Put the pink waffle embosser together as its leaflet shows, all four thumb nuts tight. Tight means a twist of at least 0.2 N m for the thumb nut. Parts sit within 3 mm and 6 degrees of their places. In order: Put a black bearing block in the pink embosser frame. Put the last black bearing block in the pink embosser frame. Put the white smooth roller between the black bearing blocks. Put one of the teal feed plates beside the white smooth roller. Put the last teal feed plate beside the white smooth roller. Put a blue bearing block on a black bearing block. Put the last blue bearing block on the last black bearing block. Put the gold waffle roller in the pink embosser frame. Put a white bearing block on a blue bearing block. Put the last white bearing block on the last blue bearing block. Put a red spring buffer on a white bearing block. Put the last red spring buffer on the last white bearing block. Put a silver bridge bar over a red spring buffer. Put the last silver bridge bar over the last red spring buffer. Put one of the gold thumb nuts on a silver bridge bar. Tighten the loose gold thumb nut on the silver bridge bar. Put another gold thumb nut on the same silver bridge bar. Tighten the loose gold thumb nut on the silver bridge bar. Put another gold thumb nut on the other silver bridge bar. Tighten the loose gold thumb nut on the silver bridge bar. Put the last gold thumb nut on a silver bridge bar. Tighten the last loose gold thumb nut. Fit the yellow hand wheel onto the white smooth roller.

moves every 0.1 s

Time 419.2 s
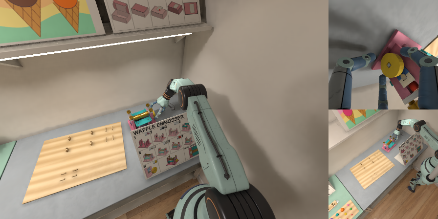C546 R482675409449582474428443459066t500474646i542524648m458523648e526585349

Rm501500499
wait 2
R505498504
R510494506
R510485506
R506475504
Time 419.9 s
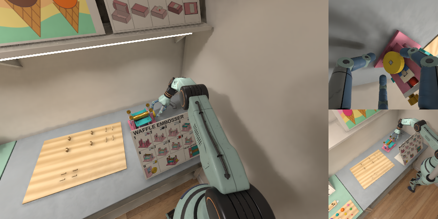C546 R485672410449582474428443459064t500474646i541523647m459523647e528584349

R502466502
R501462500
R501461499
R501462497
R503465492
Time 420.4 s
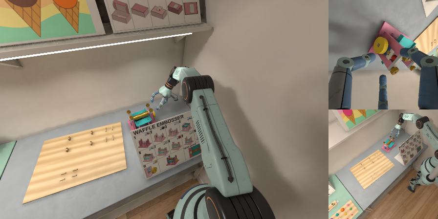C546 R486652410449582475428443459064t500474646i541523647m459523647e529571346

R504468488
R504477488
R504486491
R502494495
hold
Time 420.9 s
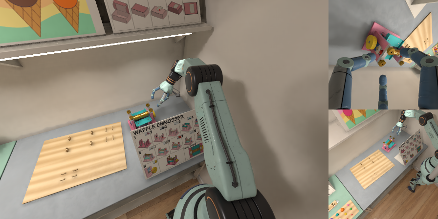C546 R488641405449582475428443459064t500474646i541523647m459523647e530559341

R500500500
hold
hold
hold
hold
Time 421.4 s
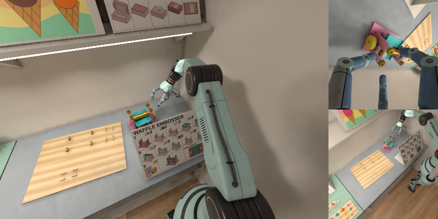C546 R488641405449582474428443459064t500474646i541523647m459523647e530560341

hold
hold
hold
hold
hold
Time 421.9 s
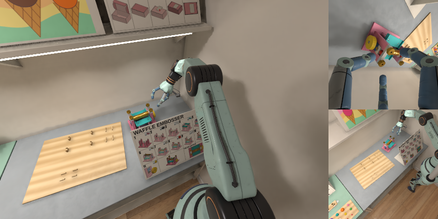C546 R488641405449582474428443459064t500474646i541523647m459523647e530560341

done
